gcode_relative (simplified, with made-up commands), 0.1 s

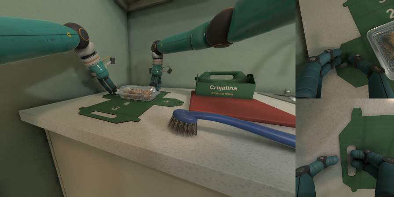R 645 -389 -1, 1 0 -100, -58 81 0, 24, tips 0 -21 129, 12 19 130, -12 19 130. L 669 -146 22, 33 -48 -81, -94 -23 -24, 13, tips 0 15 145, 12 -15 146, -12 -15 146. Base. Head -31 14. Camera 181 -48 102, 83 -50 -25, -52 -86 0

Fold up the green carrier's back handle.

T1 G91 G1 X0.2 Y-0.9 Z1.0 A0.2 B0.1 C-0.3 S26.8
T2 G91 G1 X0.0 Y0.0 Z0.0 A0.0 B0.0 C0.0 S26.5
